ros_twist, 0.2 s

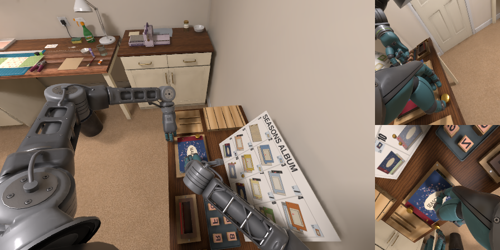R 408 252 94, 47 84 -26, -12 -23 -96, 0, tips 33 78 94, 29 110 121, 5 40 64, -10 37 58. L 405 413 33, 0 1 -100, 53 85 1, 33, tips 15 -23 124, 23 -71 125, 6 -71 125, -10 -40 66. Base. Head 48 55. Camera 209 54 685, 39 43 -82, 74 -67 0

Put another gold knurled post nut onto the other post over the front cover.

right_twist: {linear: {x: 0.000, y: 0.000, z: 0.000}, angular: {x: 0.00, y: 0.00, z: 0.00}}
right_gripper: {position: 0.000}
right_thumb: {thumb_x: 0.000, thumb_y: 0.000, thumb_z: 0.000}
right_index: {index_x: 0.000, index_y: 0.000, index_z: 0.000}
right_middle: {middle_x: 0.000, middle_y: 0.000, middle_z: 0.000}
right_ring: {ring_x: 0.000, ring_y: 0.000, ring_z: 0.000}
left_twist: {linear: {x: 0.001, y: 0.000, z: -0.007}, angular: {x: 0.00, y: 0.00, z: 0.00}}
left_gripper: {position: 0.033}
left_thumb: {thumb_x: 0.000, thumb_y: 0.000, thumb_z: 0.000}
left_index: {index_x: 0.000, index_y: 0.000, index_z: 0.000}
left_middle: {middle_x: 0.000, middle_y: 0.000, middle_z: 0.000}
left_ring: {ring_x: 0.000, ring_y: 0.000, ring_z: 0.000}
cmd_vel: {linear: {x: 0.000, y: 0.000}, angular: {z: 0.00}}
head: {pan: 0.00, tilt: 0.00}
